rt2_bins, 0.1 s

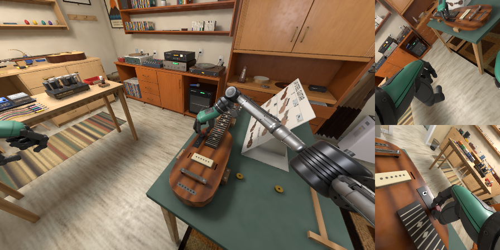R 588 -74 894, 1 5 -100, -1 100 5, 8, tips 16 33 123, 25 51 124, 6 60 126, -10 43 56, -22 41 51. L 365 450 1005, 0 0 -100, -73 68 0, 13, tips 17 -27 106, 17 -67 108, 6 -43 74, -10 -40 66, -21 -39 59. Base. Head 0 30. Camera 135 0 1293, 79 0 -61, 0 -100 0

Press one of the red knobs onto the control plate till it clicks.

0 128 128 128 128 128 128 230 128 128 128 128 129 128 128 128 128 128 128 128 128 128 128 128 128 128 128 128 128 220 128 128 128 128 128 128 128 128 128 128 128 128 128 128 128 128 128 128 128 128
